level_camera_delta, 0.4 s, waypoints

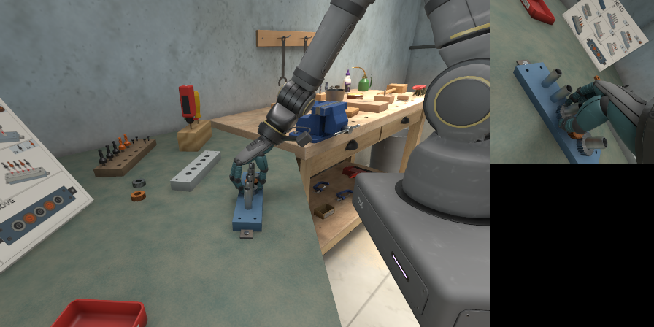R 1 271 497, 0 100 1, -99 0 -17, 25, tips 12 20 105, 20 58 106, 5 56 105. Base. Camera 1167, -2 39 92, 100 4 0

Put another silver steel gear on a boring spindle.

R500500500500500500506t500497500i500503500m500504500
